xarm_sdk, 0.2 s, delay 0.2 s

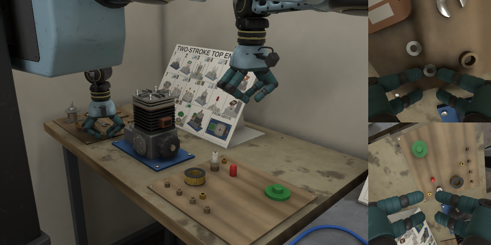R 382 -233 195, 0 1 -100, -87 50 0, 14, tips 19 -15 109, 19 15 109, -19 15 109, -19 -15 109. L 352 255 -7, 0 0 -100, 85 -53 0, 20, tips 19 18 109, 19 -18 109, -19 -18 109, -19 18 109. Base. Camera -278 -561 412, 74 57 -34, 61 -79 0
right.set_servo_cartesian([381.8, -233.5, 195.0, -180.0, 0.5, -120.1])
right.set_gripper_position(108)
right.move_thumb(18.6, -15.2, 109.0)
right.move_index(18.6, 15.2, 109.1)
right.move_middle(-18.6, 15.2, 108.8)
right.move_ring(-18.6, -14.5, 108.9)
left.set_servo_cartesian([352.2, 254.9, -6.9, -179.8, 0.0, 58.1])
left.set_gripper_position(152)
left.move_thumb(18.6, 18.0, 109.4)
left.move_index(18.6, -18.1, 109.3)
left.move_middle(-18.6, -18.1, 108.8)
left.move_ring(-18.6, 17.9, 109.1)
base.move(0.0, 0.0, 0.0)

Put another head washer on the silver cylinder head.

right.set_servo_cartesian([381.9, -233.5, 194.9, -180.0, 0.5, -120.1])
right.set_gripper_position(109)
right.move_thumb(18.6, -15.3, 108.9)
right.move_index(18.6, 15.1, 109.2)
right.move_middle(-18.6, 15.2, 108.7)
right.move_ring(-18.6, -14.7, 109.0)
left.set_servo_cartesian([353.1, 254.9, -7.6, -179.8, 0.0, 58.1])
left.set_gripper_position(38)
left.move_thumb(18.6, 9.5, 109.1)
left.move_index(18.6, -10.0, 109.2)
left.move_middle(-18.6, -10.1, 108.9)
left.move_ring(-18.6, 9.9, 109.1)
